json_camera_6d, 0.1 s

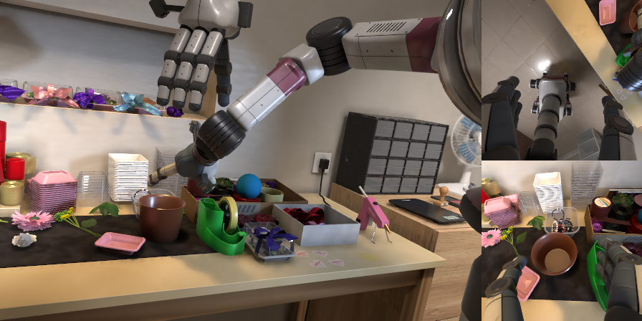R -144 49 948, -46 42 78, 87 1 50, 113, tips 0 -67 145, 23 64 147, 0 64 147, -23 64 147. L -52 -92 572, -13 97 20, 34 -14 93, 126, tips 0 76 145, 23 -74 147, 0 -74 147, -23 -74 147. Camera 413, 14 -97 -20
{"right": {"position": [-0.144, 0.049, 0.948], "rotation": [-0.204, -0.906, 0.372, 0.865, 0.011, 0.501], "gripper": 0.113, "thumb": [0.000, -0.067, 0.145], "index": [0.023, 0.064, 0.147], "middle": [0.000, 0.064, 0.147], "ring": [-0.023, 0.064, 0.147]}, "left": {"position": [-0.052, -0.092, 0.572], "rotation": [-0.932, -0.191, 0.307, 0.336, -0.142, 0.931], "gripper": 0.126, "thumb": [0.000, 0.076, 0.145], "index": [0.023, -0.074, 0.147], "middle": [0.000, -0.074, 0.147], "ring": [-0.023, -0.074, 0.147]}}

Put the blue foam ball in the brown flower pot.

{"right": {"position": [-0.112, 0.023, 0.982], "rotation": [-0.308, -0.837, 0.452, 0.839, -0.015, 0.544], "gripper": 0.097, "thumb": [0.000, -0.059, 0.145], "index": [0.023, 0.054, 0.147], "middle": [0.000, 0.054, 0.147], "ring": [-0.023, 0.054, 0.147]}, "left": {"position": [-0.052, -0.092, 0.572], "rotation": [-0.932, -0.192, 0.307, 0.336, -0.141, 0.931], "gripper": 0.126, "thumb": [0.000, 0.076, 0.145], "index": [0.023, -0.074, 0.147], "middle": [0.000, -0.074, 0.147], "ring": [-0.023, -0.074, 0.147]}}
